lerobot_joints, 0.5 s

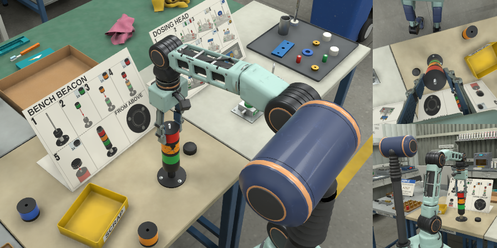R joints -6 8 13 91 -2 81 1, 446 127 214, 0 0 -100, -31 95 0, 55. Torso joints 235. Base. Camera -315 522 1100, 61 -36 -71, -51 -86 0
{"j1.pos": -5.7, "j2.pos": 8.1, "j3.pos": 12.7, "j4.pos": 90.6, "j5.pos": -1.8, "j6.pos": 81.3, "j7.pos": 0.7, "grip.pos": 40, "t1.pos": 235.5, "forward.pos": 0.0, "left.pos": 0.0, "turn_left.pos": 0.0}

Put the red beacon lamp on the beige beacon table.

{"j1.pos": -5.8, "j2.pos": 8.0, "j3.pos": 12.7, "j4.pos": 86.5, "j5.pos": -1.7, "j6.pos": 85.5, "j7.pos": 0.6, "grip.pos": 32, "t1.pos": 235.5, "forward.pos": -0.1, "left.pos": -0.1, "turn_left.pos": 0.0}
